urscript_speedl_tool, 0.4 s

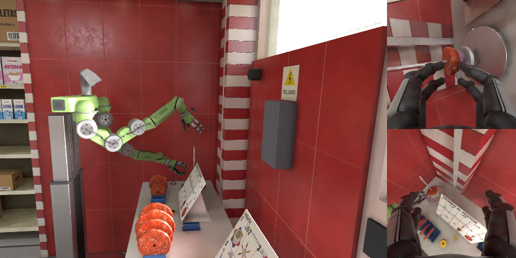R 11 310 1760, 45 76 46, 71 0 -70, 126, tips 18 -74 147, 18 74 147, -18 74 147, -18 -74 147. L -65 722 2033, 90 42 -14, -42 91 7, 26, tips 18 21 147, 18 -21 147, -18 -20 147, -18 21 147. Base. Camera 864, 0 17 98, 100 -1 0

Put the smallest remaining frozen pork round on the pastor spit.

speedl(in_tool([0.000, 0.000, 0.001, 0.00, 0.00, 0.00]), a=5) # right
rq_move(0) # right
set_thumb([0.000, 0.000, 0.000]) # right
set_index([0.000, 0.000, 0.000]) # right
set_middle([0.000, 0.000, 0.000]) # right
set_ring([0.000, 0.000, 0.000]) # right
speedl(in_tool([0.003, -0.002, -0.003, 0.00, 0.00, 0.00]), a=5) # left
rq_move(204) # left
set_thumb([0.000, 0.000, 0.000]) # left
set_index([0.000, 0.000, 0.000]) # left
set_middle([0.000, 0.000, 0.000]) # left
set_ring([0.000, 0.000, 0.000]) # left
set_base([0.000, 0.000, 0.000])
